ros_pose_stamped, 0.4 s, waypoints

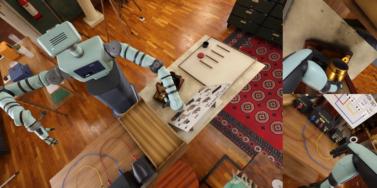R 460 -340 321, 0 0 -100, 98 17 0, 81, tips 13 -10 103, 18 89 104, 3 90 105. L 412 418 102, -96 -23 -19, -16 -12 98, 38, tips 13 -13 104, 20 -64 106, 6 -64 105. Base. Camera 788 295 1037, -45 -3 -89, 34 92 -20
right_pose: {position: {x: 0.4598, y: -0.3400, z: 0.3207}, orientation: {x: 0.643, y: 0.766, z: 0.001, w: 0.001}}
right_gripper: {position: 0.0806}
right_thumb: {thumb_x: 0.0126, thumb_y: -0.0104, thumb_z: 0.1033}
right_index: {index_x: 0.0178, index_y: 0.0890, index_z: 0.1043}
right_middle: {middle_x: 0.0034, middle_y: 0.0896, middle_z: 0.1053}
left_pose: {position: {x: 0.4121, y: 0.4175, z: 0.1016}, orientation: {x: 0.624, y: -0.454, z: -0.415, w: 0.483}}
left_gripper: {position: 0.0383}
left_thumb: {thumb_x: 0.0130, thumb_y: -0.0134, thumb_z: 0.1044}
left_index: {index_x: 0.0198, index_y: -0.0642, index_z: 0.1056}
left_middle: {middle_x: 0.0056, middle_y: -0.0643, middle_z: 0.1055}
base: {forward: 0.0000, left: 0.0000, turn_left: 0.000}

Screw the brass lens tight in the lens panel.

right_pose: {position: {x: 0.4605, y: -0.3405, z: 0.3202}, orientation: {x: 0.643, y: 0.766, z: 0.001, w: 0.001}}
right_thumb: {thumb_x: 0.0126, thumb_y: -0.0103, thumb_z: 0.1033}
left_pose: {position: {x: 0.4110, y: 0.4174, z: 0.1018}, orientation: {x: 0.708, y: -0.464, z: -0.384, w: 0.369}}
left_gripper: {position: 0.0395}
left_thumb: {thumb_x: 0.0133, thumb_y: -0.0123, thumb_z: 0.1045}
left_index: {index_x: 0.0200, index_y: -0.0658, index_z: 0.1056}
left_middle: {middle_x: 0.0057, middle_y: -0.0655, middle_z: 0.1056}
base: {forward: 0.0001, left: -0.0001, turn_left: 0.000}
